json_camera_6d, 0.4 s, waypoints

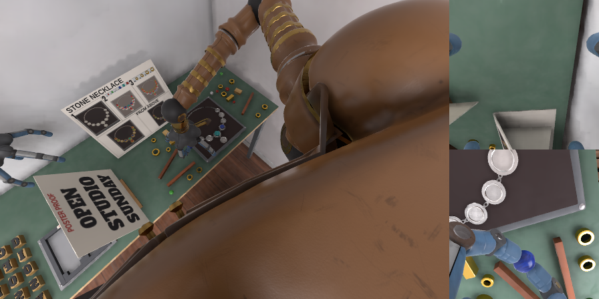R -165 -13 805, 0 40 92, -30 87 -38, 17, tips 0 -18 162, 120 0 175, 0 18 162, -119 0 176. L -760 36 683, 15 26 95, -99 -4 16, 190, tips 0 105 179, 105 0 179, 0 -105 179, -105 0 179. Base. Camera 811, 0 -40 -92
{"right": {"position": [-0.165, -0.013, 0.805], "rotation": [0.953, 0.280, -0.118, -0.304, 0.874, -0.379], "gripper": 0.017, "thumb": [0.000, -0.018, 0.162], "index": [0.120, 0.000, 0.175], "middle": [0.000, 0.018, 0.162], "ring": [-0.119, 0.000, 0.176]}, "left": {"position": [-0.760, 0.036, 0.683], "rotation": [-0.078, 0.965, -0.250, -0.986, -0.038, 0.160], "gripper": 0.190, "thumb": [0.000, 0.105, 0.179], "index": [0.105, 0.000, 0.179], "middle": [0.000, -0.105, 0.179], "ring": [-0.105, 0.000, 0.179]}, "base": [0.000, 0.000, 0.000]}

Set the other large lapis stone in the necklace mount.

{"right": {"position": [-0.125, -0.041, 0.817], "rotation": [0.999, 0.040, -0.014, -0.042, 0.917, -0.397], "gripper": 0.002, "thumb": [0.000, -0.010, 0.156], "index": [0.116, 0.000, 0.177], "middle": [0.000, 0.006, 0.153], "ring": [-0.116, 0.000, 0.177]}, "left": {"position": [-0.760, 0.036, 0.683], "rotation": [-0.078, 0.965, -0.251, -0.986, -0.039, 0.159], "gripper": 0.190, "thumb": [0.000, 0.105, 0.179], "index": [0.105, 0.000, 0.179], "middle": [0.000, -0.105, 0.179], "ring": [-0.105, 0.000, 0.179]}, "base": [0.000, 0.000, -0.001]}
